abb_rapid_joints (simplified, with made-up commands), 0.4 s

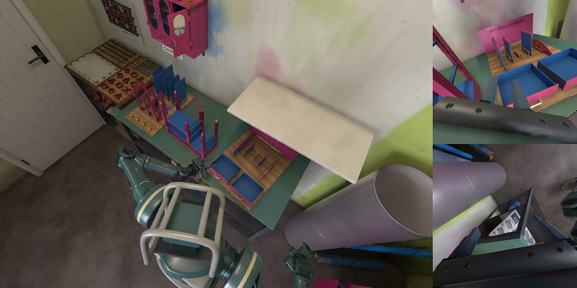R joints -48 53 44 135 59 -76 -54, 305 -420 89, 42 0 -91, -85 34 -39, 110. L joints 56 74 -94 135 -23 -42 -112, 445 199 132, 87 -34 -35, -47 -77 -42, 29. Torso joints 411. Base. Camera 10 -93 1234, 43 27 -86, 58 -82 3
T_ROB_R: MoveAbsJ [-48.4,52.5,43.8,135.2,59.0,-75.7,-54.0], v10, fine, tool0;
T_ROB_R: g_MoveTo 110.0;
T_ROB_L: MoveAbsJ [56.3,74.3,-93.7,134.9,-22.7,-42.4,-112.0], v10, fine, tool0;
T_ROB_L: g_MoveTo 28.8;
Set_torso [410.7];
Set_base [0.0,0.0,0.0];

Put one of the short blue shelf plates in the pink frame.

T_ROB_R: MoveAbsJ [-48.4,52.5,43.6,135.1,58.9,-75.5,-54.0], v10, fine, tool0;
T_ROB_L: MoveAbsJ [69.8,56.5,-90.7,125.8,15.0,-55.6,-120.9], v300, fine, tool0;
Set_torso [411.6];
Set_base [-0.1,0.1,0.0];
